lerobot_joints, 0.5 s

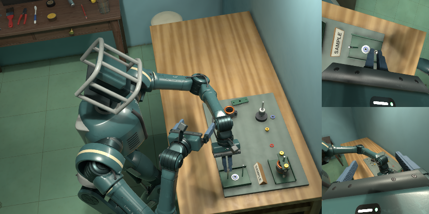R joints 60 28 -14 123 -86 78 -11, 384 -50 432, 22 94 -25, 96 -17 21, 110. L joints 66 26 -68 96 -108 77 -5, 494 6 94, 15 -41 -90, -93 -36 0, 10. Torso joints 359. Base. Camera 596 -992 1635, -22 63 -75, 97 23 -10
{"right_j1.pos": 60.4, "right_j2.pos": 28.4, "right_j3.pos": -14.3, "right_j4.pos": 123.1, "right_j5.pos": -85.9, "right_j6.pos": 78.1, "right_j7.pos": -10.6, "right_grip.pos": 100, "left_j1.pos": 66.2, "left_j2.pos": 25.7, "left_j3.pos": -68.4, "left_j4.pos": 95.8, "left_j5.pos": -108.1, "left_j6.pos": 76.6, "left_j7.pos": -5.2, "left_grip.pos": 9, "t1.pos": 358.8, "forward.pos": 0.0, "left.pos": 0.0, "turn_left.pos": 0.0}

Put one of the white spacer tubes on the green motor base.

{"right_j1.pos": 60.4, "right_j2.pos": 28.4, "right_j3.pos": -14.3, "right_j4.pos": 123.0, "right_j5.pos": -85.9, "right_j6.pos": 78.1, "right_j7.pos": -10.7, "right_grip.pos": 100, "left_j1.pos": 61.4, "left_j2.pos": 25.6, "left_j3.pos": -71.2, "left_j4.pos": 93.3, "left_j5.pos": -112.1, "left_j6.pos": 71.2, "left_j7.pos": -7.4, "left_grip.pos": 6, "t1.pos": 358.9, "forward.pos": 0.3, "left.pos": -0.2, "turn_left.pos": 0.0}
